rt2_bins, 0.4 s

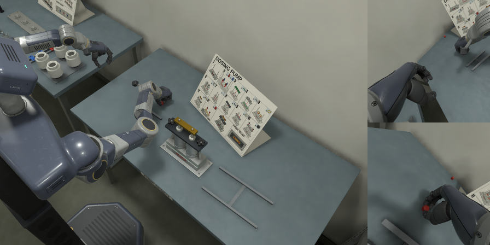R 663 67 878, 0 0 -100, 99 16 0, 10, tips 15 33 124, 25 59 126, 6 57 125, -10 40 61, -21 39 55. L 521 303 1108, 0 0 -100, -98 19 0, 32, tips 15 -23 124, 23 -70 125, 6 -71 125, -10 -40 66, -21 -39 59. Base. Camera -73 -745 2123, 45 40 -79, 66 -75 0

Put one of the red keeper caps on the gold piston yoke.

0 125 124 147 128 129 127 255 129 129 128 127 127 128 128 128 128 128 129 126 127 129 126 128 128 128 128 128 128 168 128 128 128 128 128 128 128 128 128 128 128 128 128 128 128 128 128 128
